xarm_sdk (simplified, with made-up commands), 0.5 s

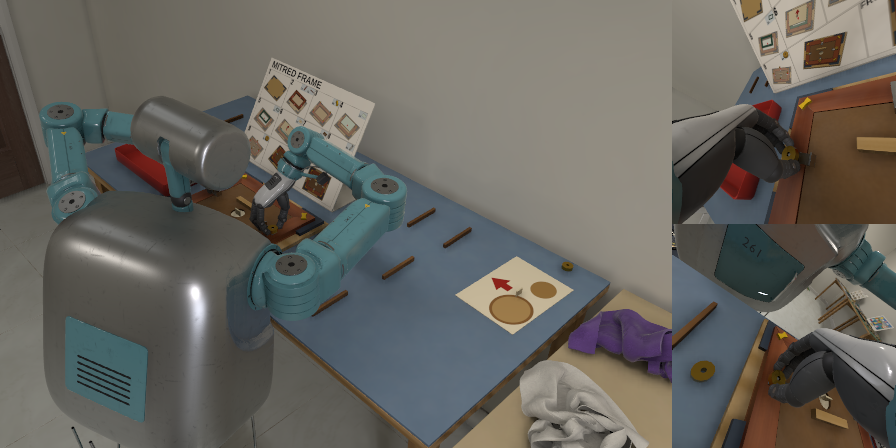R 471 10 50, 1 0 -100, -80 60 -1, 18, tips 14 29 124, 24 63 125, 6 62 125. L 564 253 49, 0 1 -100, -92 -39 0, 19, tips 15 -29 124, 23 -63 125, 7 -63 125. Base. Camera -614 -684 973, 73 35 -58, 44 -90 0
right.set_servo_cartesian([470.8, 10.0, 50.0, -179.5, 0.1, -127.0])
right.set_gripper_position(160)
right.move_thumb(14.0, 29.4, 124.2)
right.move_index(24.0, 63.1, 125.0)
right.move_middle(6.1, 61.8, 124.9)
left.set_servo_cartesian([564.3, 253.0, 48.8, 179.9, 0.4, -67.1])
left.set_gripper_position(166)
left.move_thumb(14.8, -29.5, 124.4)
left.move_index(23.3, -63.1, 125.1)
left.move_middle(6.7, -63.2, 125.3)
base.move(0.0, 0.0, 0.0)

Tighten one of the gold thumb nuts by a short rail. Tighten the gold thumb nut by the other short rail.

right.set_servo_cartesian([471.2, 9.9, 50.2, -179.9, 0.0, -184.2])
right.set_gripper_position(25)
right.move_thumb(16.0, 38.5, 122.1)
right.move_index(23.0, 58.2, 124.0)
right.move_middle(6.1, 57.3, 123.5)
left.set_servo_cartesian([564.8, 253.1, 49.4, 179.8, 0.1, -124.1])
left.set_gripper_position(27)
left.move_thumb(14.7, -40.2, 121.7)
left.move_index(23.2, -60.5, 124.3)
left.move_middle(6.1, -58.9, 123.7)
